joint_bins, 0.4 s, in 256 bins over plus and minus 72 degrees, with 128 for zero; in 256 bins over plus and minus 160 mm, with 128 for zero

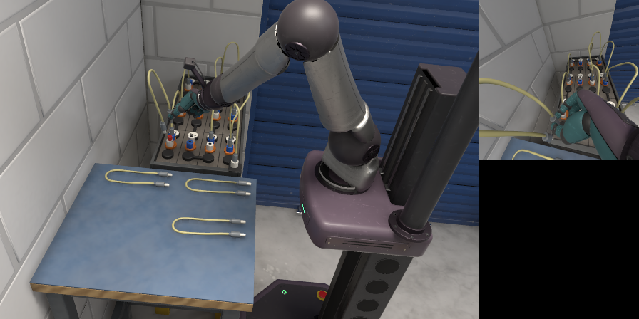R joints -34 36 -63 125 -24 -9 128, 515 -207 185, 71 3 -70, -8 -99 -13, 2, tips 16 34 124, 17 58 125, 7 45 63, -10 43 56, -22 42 51. Torso joints 717. Base. Camera 332 763 792, -2 -79 -61, -100 -5 9

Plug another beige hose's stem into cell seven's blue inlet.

136 154 128 130 144 110 135 0 129 129 128 128 128 128 128 128 128 128 128 128 128 128 128 128 128 128 128
